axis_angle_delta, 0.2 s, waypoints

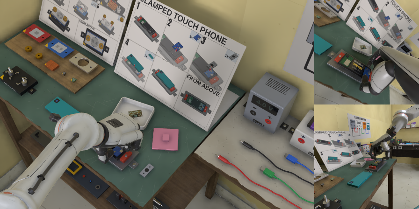R 489 268 26, -1 -1 -100, 98 19 -1, 21, tips 24 37 154, 24 95 156, 9 63 91, -14 60 81, -31 58 74. Camera 179 -301 1050, 39 48 -78, 78 -63 0

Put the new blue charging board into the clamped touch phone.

position: 0.2 -0.7 1.7; gripper: 2.6; thumb: 0.0 -0.3 0.0; index: 0.0 0.3 0.0; middle: 0.0 0.0 0.4; ring: 0.0 -0.1 0.4; little: 0.0 -0.1 0.3
